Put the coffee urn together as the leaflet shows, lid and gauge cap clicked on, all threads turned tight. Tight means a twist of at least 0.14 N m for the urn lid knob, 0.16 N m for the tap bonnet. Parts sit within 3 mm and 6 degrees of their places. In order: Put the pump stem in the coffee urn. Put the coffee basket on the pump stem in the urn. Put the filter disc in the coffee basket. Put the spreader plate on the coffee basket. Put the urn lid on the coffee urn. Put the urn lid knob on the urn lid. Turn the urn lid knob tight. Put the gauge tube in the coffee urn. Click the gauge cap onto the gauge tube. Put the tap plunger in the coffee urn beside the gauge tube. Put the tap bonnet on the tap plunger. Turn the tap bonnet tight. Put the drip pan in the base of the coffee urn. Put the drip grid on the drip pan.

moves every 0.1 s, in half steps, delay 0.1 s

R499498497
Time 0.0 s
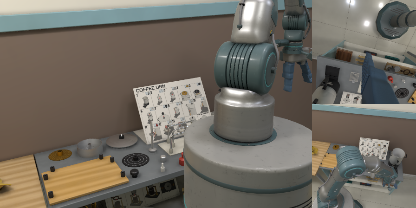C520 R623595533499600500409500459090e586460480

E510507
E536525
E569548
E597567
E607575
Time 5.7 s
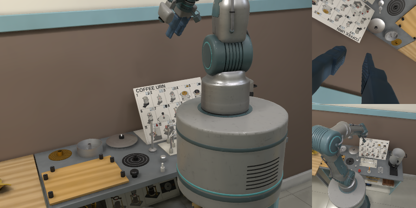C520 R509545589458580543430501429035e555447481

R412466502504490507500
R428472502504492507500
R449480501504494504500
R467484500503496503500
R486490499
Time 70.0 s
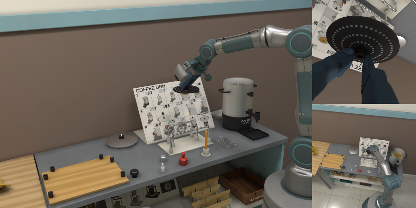C520 R534610619457576548424499435020e634547527

R594492563501518498500
R596498562501518498500
R595500560500520500500
R594498560500520500500
R595498560501518498500
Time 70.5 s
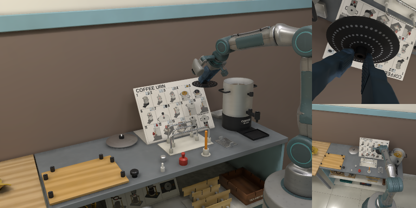C520 R557610634464576554416498447020e638547525

R597500561501518498500
R596500562501520498500
R595498561501520498500
R595498561501518498500
R594498561500518500500
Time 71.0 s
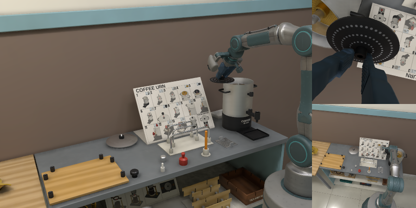C520 R582610651473576559408498461020e639547527

R591500559500518500500
R585502553501518498500
R567512542503514499500
R544526529502510499500
R521530514
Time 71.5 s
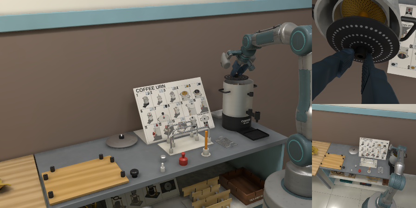C520 R604613666482576562403498475020e639548535

R506524501500502500500
R501514496
hold
hold
hold
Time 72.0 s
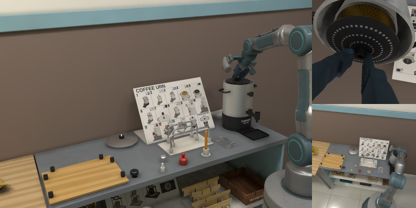C520 R605617666483576562403498476020e639548536

hold
hold
R499498498
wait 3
R501502494
R504510491
R504514493
R503512497
